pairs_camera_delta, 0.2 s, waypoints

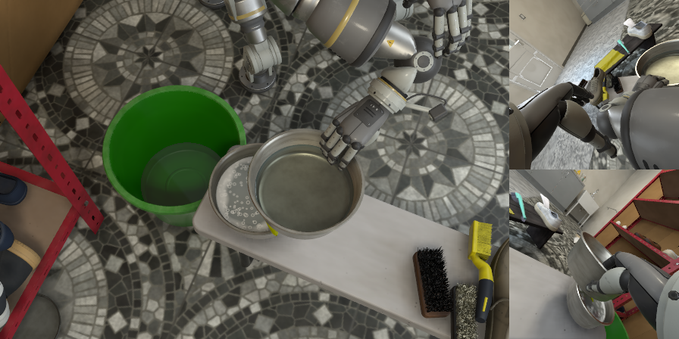R 149 -14 1009, -31 62 72, -64 43 -64, 0, tips 13 38 105, 18 48 106, 2 48 105, -11 50 102, -22 57 91. L 250 -211 890, 1 43 90, -39 -83 40, 81, tips 13 10 103, 18 -89 104, 3 -89 105, -11 -90 102, -24 -88 86. Camera 1052, -1 -43 -90

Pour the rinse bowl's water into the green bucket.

R: position x=-19 y=-5 z=+0 rotation rx=-0.4 ry=+3.2 rz=+8.9 thumb thumb_x=+6 thumb_y=+42 thumb_z=-30 index index_x=-2 index_y=-25 index_z=-13 middle middle_x=+2 middle_y=-12 middle_z=-6 ring ring_x=+0 ring_y=-3 ring_z=-1 little little_x=+0 little_y=+0 little_z=+0 | L: position x=+0 y=+0 z=+0
